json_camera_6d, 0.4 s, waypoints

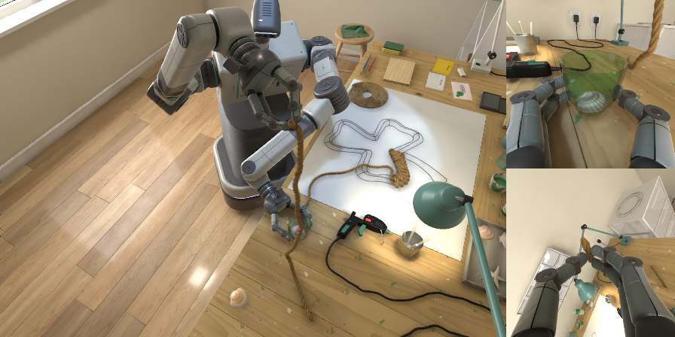R 64 -86 561, 48 82 -31, -64 58 51, 4, tips 0 -12 147, 12 9 147, -12 8 147. L 144 195 1018, 58 72 -39, -82 47 -34, 62, tips 0 42 146, 12 -39 146, -12 -36 146. Camera 945, -4 -63 -77
{"right": {"position": [0.064, -0.086, 0.561], "rotation": [-0.597, 0.046, -0.801, -0.640, 0.576, 0.509], "gripper": 0.004, "thumb": [0.000, -0.012, 0.147], "index": [0.012, 0.009, 0.147], "middle": [-0.012, 0.008, 0.147]}, "left": {"position": [0.144, 0.195, 1.018], "rotation": [0.065, -0.514, -0.855, -0.815, 0.467, -0.342], "gripper": 0.062, "thumb": [0.000, 0.042, 0.146], "index": [0.012, -0.039, 0.146], "middle": [-0.012, -0.036, 0.146]}}

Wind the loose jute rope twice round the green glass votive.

{"right": {"position": [0.071, -0.130, 0.495], "rotation": [-0.598, -0.177, -0.782, -0.630, 0.707, 0.321], "gripper": 0.000, "thumb": [0.000, -0.004, 0.144], "index": [0.012, 0.002, 0.146], "middle": [-0.012, 0.002, 0.145]}, "left": {"position": [0.144, 0.194, 1.018], "rotation": [0.059, -0.514, -0.856, -0.825, 0.458, -0.332], "gripper": 0.048, "thumb": [0.000, 0.025, 0.143], "index": [0.012, -0.027, 0.145], "middle": [-0.012, -0.022, 0.144]}}
